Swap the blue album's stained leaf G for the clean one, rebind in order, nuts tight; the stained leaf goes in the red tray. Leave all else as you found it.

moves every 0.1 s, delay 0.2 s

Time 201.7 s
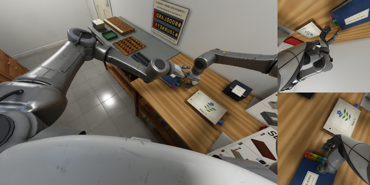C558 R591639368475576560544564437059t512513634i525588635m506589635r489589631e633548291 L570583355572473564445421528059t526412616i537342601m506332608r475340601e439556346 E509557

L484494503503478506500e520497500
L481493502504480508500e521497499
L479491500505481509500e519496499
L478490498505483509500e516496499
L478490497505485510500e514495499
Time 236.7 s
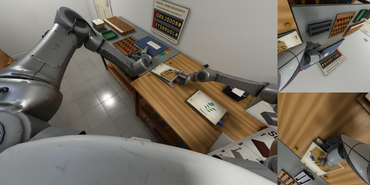C558 R580642386438522575526596493021t516538635i524578635m507572635r489569632e638570279 L518590409529453583492412453030t526414618i533373626m506365633r479373627e435541346 E509557

Rt501504500
Rt500503499i500499500m500499500r500501500
Rt501516493i500491498m499494498r500500499 Lr500503502
Rt504531483i499480495m499489496r500497499
Rt506542472i498473491m499485494r500493498
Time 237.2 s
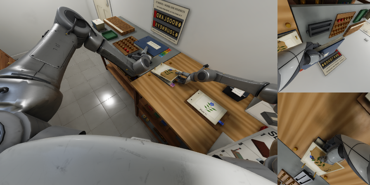C558 R580642386438522575526596493015t517544634i524578635m507572635r489569632e638570279 L518590409529453583492412453030t526414618i533373626m506365633r479373627e435541346 E509557

Rt504533477
Rt504531478m500487495r500499500
Rt504531478i497477491m500487494
Rt504531478i497476491m500486494r500498499
Rt503531478r500496499
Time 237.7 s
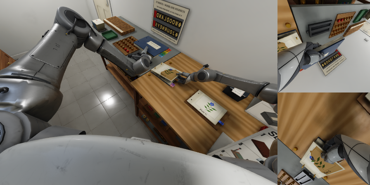C558 R580642385438522575526596493000t520557629i525571634m506568634r489565630e638570279 L518590409529453583492412453030t526414618i533373626m506365633r479372627e435541346 E509557

Rt503531478i498476490r500495499 Lr500504502
Rt503531478i498475490r500496499
Rt503531478r500501500
Rt501519489i500488496m500499499r500501500 Lr500504501
Rt495476506i501500500m500499500r500499500
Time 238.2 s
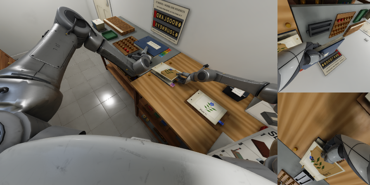C558 R580642385438522575526596493000t520557629i522571634m507567634r489563630e638570279 L518590409529453583492412453030t526414618i533373626m506365633r479372627e435541346 E509557

Rt494464507m500499500r500499500
Rt493461507i500499500
Rt495472502
Rt500497500
Rt502509499
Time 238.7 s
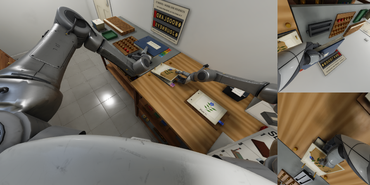C558 R580642386438522575526596493025t515527636i523570634m507567634r489564630e638570279 L518590409529453583492412453030t526414618i533373626m506365633r479373627e435541346 E509557

Rt502512499
Rt501508499
Lr500504502
hold
hold
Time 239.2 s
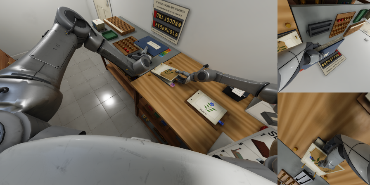C558 R580642386438522575526596493024t515528635i523571634m507567634r489564630e638570279 L518590409529453583492412453030t526414618i533373626m506365633r479373627e435541346 E509557

Ri502490500m500492501r500490497
Lr500503502
Ri501490500
Ri500497501r500492497
Ri500499501r500493498
Rr500497499
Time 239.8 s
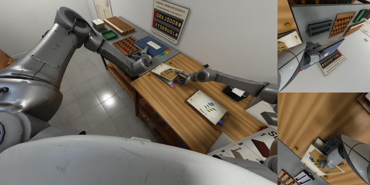C558 R580642386438522575526596493014t515530635i525561634m507559635r489555628e638570279 L518590409529453583492412453030t526414618i533373626m506365633r479372627e435541346 E509557

Rr501502501 Lr501504502
Rr501507502
Rr501509502
Rr500509502
Rr499502500 Lr500504502
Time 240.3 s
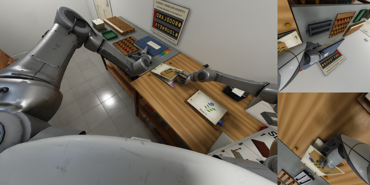C558 R580642386438522575526596493013t515530635i525560635m507559635r489553628e638570279 L518590409529453583492412453030t526414618i533373626m506365633r479372627e435541346 E509557

Ri500499500r499496499
Rt501507499m500499500r500503502
Rt502510499m500496500r500501503
Rr500500502
Rt501506500r500496501
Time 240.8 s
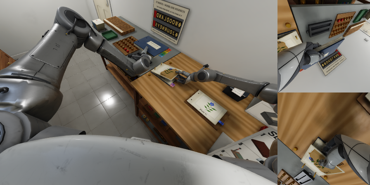C558 R580642386438522575526596493012t515531635i525560636m507558635r489558629e638570279 L518590409529453583492412453030t526414618i533373626m506365633r479372627e435541346 E509557

Rt501504500m500500499r500495500
Rt500501500i500499500m500499500r500496500
Rt502518493i498489496m499493497r500495500
R499498498t504535482i496479490m499487494 Lr500504501
R500498496t507546470i495473484m499484490
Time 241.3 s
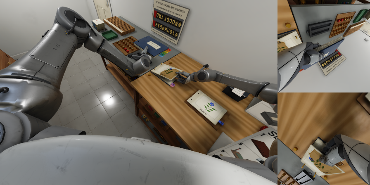C558 R580642386438522575526596493001t517541634i525560636m507557635r489556631e638570279 L518590409529453583492412453030t526414618i533373626m506365633r479372627e435541346 E509557

R502498494t506544472r500491496 Lt506479477
R503498493t506544472i495473485m499483490
R503498493t506543472
R503498493t506544472
R503498493t506544472 Li497529508
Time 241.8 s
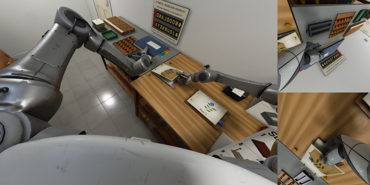C558 R581642384438522575526596493000t518544633i524557635m505555635r488552631e639569277 L518590409529453583492412453030t526414618i533373626m506365633r479373627e435541346 E509557

R502495495503500502500t506544472
R501492497505500504500t506544472
R500489497504500503500t505544472
R498486497t505544472 Lt505479478r501503502
R497482499t505544472
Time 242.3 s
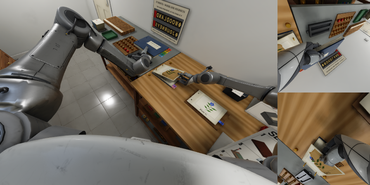C558 R583640382437518576523597496000t517544633i524558635m505554635r488551631e641570273 L518590409529453583491412453029t526414618i532373626m506365633r479373627e435541346 E509557

R498480499499500499500t505544472
R498478499498500498500t505544472
R497477500498500498500t505544472
R497485500t505544472 Li498529508
R498494499499499500500t505544472
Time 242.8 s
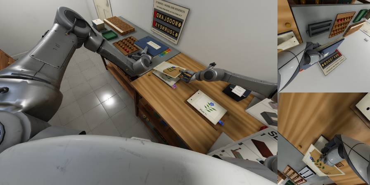C558 R583632382438518576524597496000t517543633i524557635m505554635r488551631e642564273 L518590409529453583492412453030t526414618i532373626m506365633r479372627e435541346 E509557

Rt504544472
Rt504544472
Rt504544472
Rt504544472
Rt504544473
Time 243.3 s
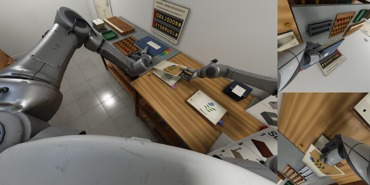C558 R583628382437520575524597494000t517543633i524557635m505554635r488551631e642561274 L518590409529453583492412453030t526414618i533373626m506365633r479372627e435541346 E509557

R498498498t504544473
R505496490500500499500t504544473
R518494475499501498500t504544472 Lr500504502
R527492464498501497500t504544472
R530491461497500497500t503544473
R530491461497500497500t503544473
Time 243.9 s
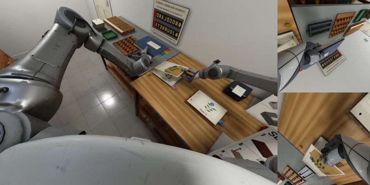C558 R587628377438522575526596493000t517543633i524557635m505554635r488551631e645559269 L518591409529453583491412453030t526414618i533373626m506365633r479372627e436541345 E509557

R529491462497500497500t503544473
R528492463497500497500t503544473
R529492463497500497500t503544473
R529492462497500497500t503543473
R530491461497500497500t503543473
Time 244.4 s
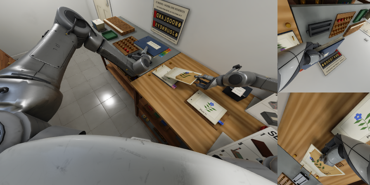C558 R603624358441530575532594487000t517543633i524557635m505554635r488551631e652548250 L517590409529453583491412453030t526414618i533373626m506365633r479372627e435541346 E509557

R529491462497500497500t503543473
R529492462497500497500t502544473
R529492463498500497500t502543473
R529492463498500497500t502543473
R529492463497500497500t502543473
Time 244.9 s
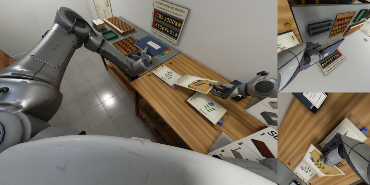C558 R620621337443538573537591481000t517543633i524557635m505554635r488551631e654536231 L517590409529453583491412453030t526414618i533373626m506365633r479372627e435541346 E509557

R530492462497500497500t502543473
R529492462497501497500t502543473
R529492462497501497500t502543473 Lt506479477
R530492463498500497500t502543473
R530492463498500497500t501543473
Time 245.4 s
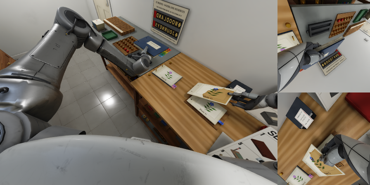C558 R637617317446545571542587476000t517543633i524557635m505554635r488551631e650521217 L517590410529453583492412453030t526414618i533373626m506365633r479372627e435541346 E509557

R529492462497500497500t501543473e490483485
R529491462497500497500t501543473 Lr500504501
R530491462497501497500t501543473
R530492462497501497500t501543473
R529492463498500497500t501543473
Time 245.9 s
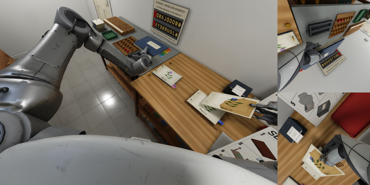C558 R654614298449552568547584471000t517543633i524557635m505554635r488551631e644508208 L517590410529453583492412453030t526414618i533373626m506365633r479373627e435541346 E509557

R529493462497500496500t501543473r501493496 Lr500503502
R529492462497501496500t501543473
R529492462497501497500t500543473
R529492462497500497500t500543473m500485491r501494497 Lt505479478
R530492462497500497500t500543473
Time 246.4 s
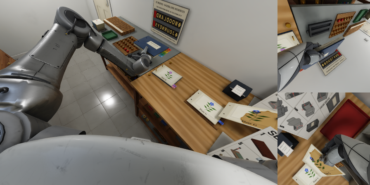C557 R671611277453559566552579466000t517543633i524557635m505554635r489550631e638502201 L517590410529453583492412453030t526414618i533373626m506365633r479372627e435541347 E509557

R529492463497501497500t500543473r500494497
R529492463497501496500t500543473
R529492463497500496500t500543473
R529492462497500497500t500543473
R529492462497501497500t500543473
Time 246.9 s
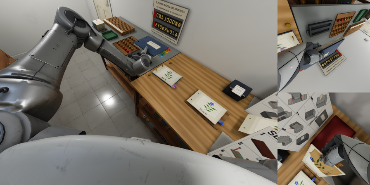C557 R688607257457565563555574461000t517543633i524557635m505554635r489550631e636500198 L517590410529453583492412453030t526414618i533373626m506365633r479372627e435541347 E509557

R529492462497501496500t500543473 Lr501504502
R522493471t499543473
R509496486499500499500t499543473
Rt499543473
Rt499543473
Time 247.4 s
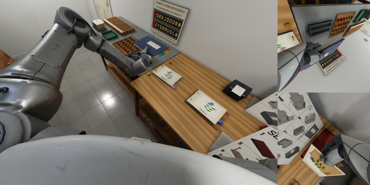C557 R703604239461570560559569458000t517543633i524557635m505554635r488550631e636502197 L517590410529453583492412453030t526414618i533373626m506365633r479372627e435541347 E509557

Rt499543473
Rt499543473
Rt499543473
R501505500t499543473
R503515503500500499500t498543473 Lr500504502
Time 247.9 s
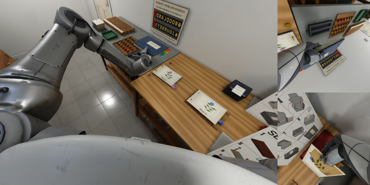C557 R704604238462571559559568457000t517543633i524557635m505554635r488550631e636502197 L517590410529453583492412453030t526414618i533373626m506365633r479372627e435541347 E509557

R504522503t498543473
R501522501t498543473
R499519499500501500500t498543473
R498515499t498543473
R498509498t498543473
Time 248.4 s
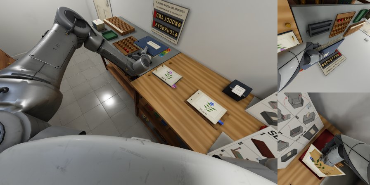C557 R705612239462571559560568457000t517543633i524557635m505554635r488550631e640507199 L517590410529453583492412453030t526414618i533373626m506365633r479372627e435541347 E509557

Rt498543473
Rt497543473 Lr500503501
Rt497543473
Rt497543473
R499499499t497524490i498486494m500492496r500497498
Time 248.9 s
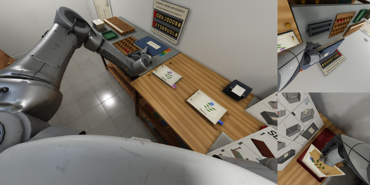C557 R705617239462571559559568456000t517543633i524557635m505554635r488550631e642509201 L517590410529453583492412453030t526414618i533373626m506365633r479372627e435541347 E509557

Rt500500501i500499500m500499500r500499500
Rt500499500i500501500m500501500r500501500
hold
Rt500501499i500501500m500501500r500501500 Lr500504502
Rt500500499i500501500m500501500r500502500
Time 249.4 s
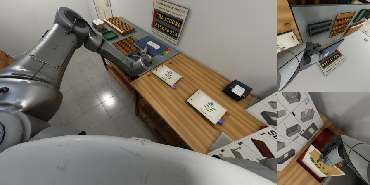C557 R705617239462571559559568456000t517540634i525558635m505555635r488551631e642509201 L517590410529453583492412453030t526414618i533373626m506365633r479372627e435541347 E509557

Rt500497499i499505499m500505499r500505500
Rt499492500i500510500m500514500r500509500 Li497528508
Rt498489501i500513500m501514500r500512500
Rt498488501i501512501m501514501r500514500
Rm501508500r501511500
Ri500503500r500511500
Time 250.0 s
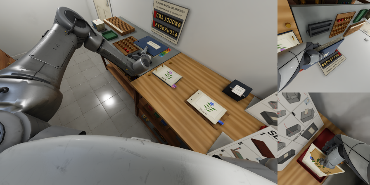C557 R705617239462571559559568456019t516533634i524569635m505567635r488561631e642509201 L517590410529453583492412453030t526414618i532373626m506365633r479373627e435541347 E509557

Rr500507500 Lr501503502
hold
R499502496496503499500 Li498529508
R500510492490509498500
R501517489489511498500
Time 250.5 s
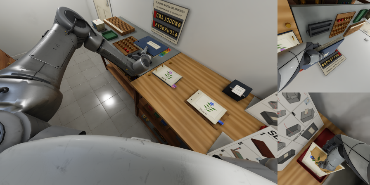C557 R705617239462571559559568456034t514525634i525576635m506575635r488576631e642509201 L517590410529453583492412453030t526414618i532373626m506365633r479372627e435541347 E509557

R504522489493507499500
R506524489496502500500 Lr500504501
R507525489
R506524489498500499500i500499500
R504523491497501499500
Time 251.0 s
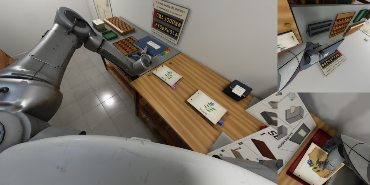C557 R708628234470580553554560441034t514525634i525576635m506575635r488576631e645513205 L517590410529453583492412453030t526414618i533373626m506365633r479372627e435541347 E509557

R503521493496501499500
R503519495495500499500i501499500
R503517495494500499500
R503516495493501499500
R503514494492501498500
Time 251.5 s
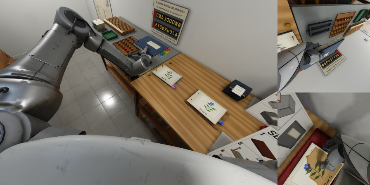C557 R711641230471583548554556437034t514525634i525576636m506575635r488576631e649522211 L517590410529453583491412453030t526414618i533373626m506365633r479373627e435541347 E509557

R504511494491500498500
R505508493491500497500i499500500 Lt506479477
R506504491492500497500 Li498528508
R506501490494500497500
R507499489495500496500
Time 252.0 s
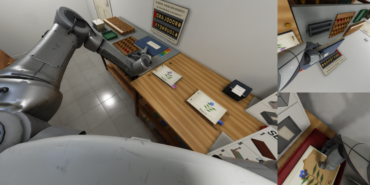C557 R714649227474590535555544429034t514525634i525575636m506575635r488576631e651529215 L517590410529453583492412453030t526414618i533373626m506365633r479373627e435541347 E509557

R505493489496500496500 Lr501503502
R504483492497500497500
R502472495498500498500
R500465496 Lr500504502
R499470497499500500500
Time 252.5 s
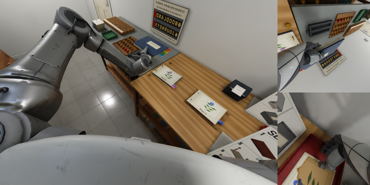C557 R718646222479594527557534425034t514525634i525575636m506575635r488576631e651528215 L517590410529453583492412453030t526414618i533373626m506365633r479372627e435541347 E509557

R499484499
Lt505479478
Li498529508
R499500499
hold
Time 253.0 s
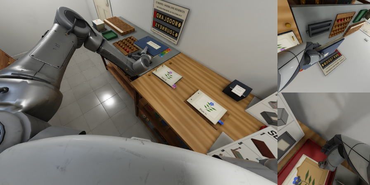C557 R718635221480595526557532425034t514525634i525575636m506575635r488576631e649521211 L517590410529453583491412453030t526414618i533373626m506365633r479372627e435541347 E509557

hold
R483498516499500500500t499497500i500504500m500504500r500503500
R468497534498500500500t499493500i500507500m500507500r500507500
R463496541498500500500t498490500i500510500m500510500r500510500
R463496541498500501500t498489500i500511500m500511500r500511500
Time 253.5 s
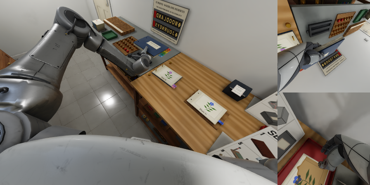C557 R716636224480595525557532425035t514525634i525576636m506576635r488577631e648520211 L517590410529453583492412453030t526414618i533373626m506365633r479372627e435541347 E509557

R464496541497499501500t499492500i500509500m500509500r500508500
R464497541497499501500
R463497541498500501500m500502500 Li497529508
R463497541498500501500
R463497541498500501500
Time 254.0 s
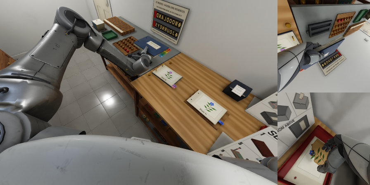C557 R697634246480596520558528423062t512512634i525590636m506590635r488590631e648517211 L517590410529453583491412453030t526414618i533373626m506365633r479372627e435541347 E509557

R463497541497500501500 Lr500504502
R463497541497500501500
R464497541498500501500
R464497540498500501500
R463497540498499501500e505514533
